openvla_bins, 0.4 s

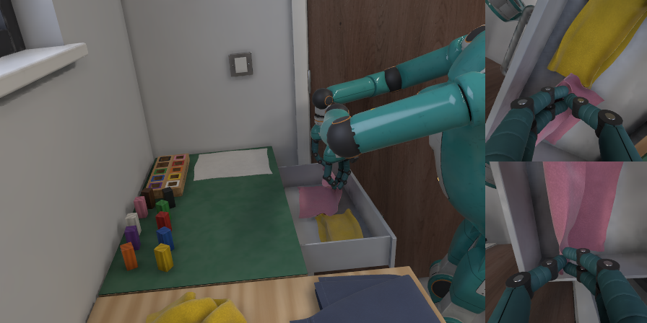R 300 -3 1430, 12 90 41, -99 11 3, 0, tips 0 -8 145, 12 4 146, -12 3 146. L 302 74 1268, 8 91 41, -86 28 -44, 0, tips 0 6 146, 12 -5 146, -12 -4 147. Base. Camera 1415, -10 -91 -41

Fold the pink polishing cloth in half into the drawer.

154 130 130 130 137 118 1 128 128 128 128 128 128 128 128 128 144 126 127 127 133 123 0 128 128 128 128 128 128 128 128 128 128 128 128
